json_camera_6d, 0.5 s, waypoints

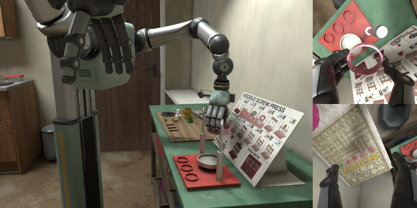R -98 -60 397, 1 97 22, 33 -21 92, 126, tips 0 -75 145, 23 74 147, 0 74 147, -23 74 147. L 252 84 938, 0 97 23, 60 -19 78, 84, tips 0 52 145, 23 -45 147, 0 -50 146, -23 -45 147. Base. Camera 469, -1 -98 -22
{"right": {"position": [-0.098, -0.060, 0.397], "rotation": [-0.945, -0.068, 0.321, 0.328, -0.213, 0.920], "gripper": 0.126, "thumb": [0.000, -0.075, 0.145], "index": [0.023, 0.074, 0.147], "middle": [0.000, 0.074, 0.147], "ring": [-0.023, 0.074, 0.147]}, "left": {"position": [0.252, 0.084, 0.938], "rotation": [-0.803, -0.139, 0.580, 0.597, -0.188, 0.780], "gripper": 0.084, "thumb": [0.000, 0.052, 0.145], "index": [0.023, -0.045, 0.147], "middle": [0.000, -0.050, 0.146], "ring": [-0.023, -0.045, 0.147]}, "base": [0.000, 0.000, 0.000]}

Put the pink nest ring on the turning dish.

{"right": {"position": [-0.098, -0.060, 0.397], "rotation": [-0.945, -0.068, 0.321, 0.328, -0.213, 0.920], "gripper": 0.126, "thumb": [0.000, -0.075, 0.145], "index": [0.023, 0.074, 0.147], "middle": [0.000, 0.074, 0.147], "ring": [-0.023, 0.074, 0.147]}, "left": {"position": [0.214, 0.163, 0.910], "rotation": [-0.739, -0.147, 0.657, 0.673, -0.169, 0.720], "gripper": 0.069, "thumb": [0.000, 0.041, 0.145], "index": [0.023, -0.042, 0.147], "middle": [0.000, -0.041, 0.146], "ring": [-0.023, -0.039, 0.147]}, "base": [0.000, 0.000, 0.000]}
